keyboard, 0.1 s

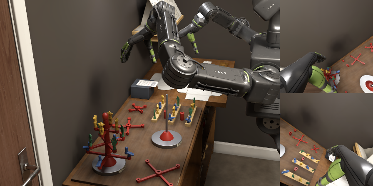R 200 573 1732, 1 100 -1, -95 1 32, 96, tips 15 -12 123, 21 106 124, 4 106 125, -13 107 122, -28 104 102. L -14 494 1401, 0 100 -1, 95 -1 -32, 96, tips 15 12 123, 21 -106 124, 4 -106 125, -13 -107 122, -28 -104 102. Base. Camera 926, -1 42 91, 100 3 0

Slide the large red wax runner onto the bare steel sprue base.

R> s1 L> s1 B 9 -6 0.6
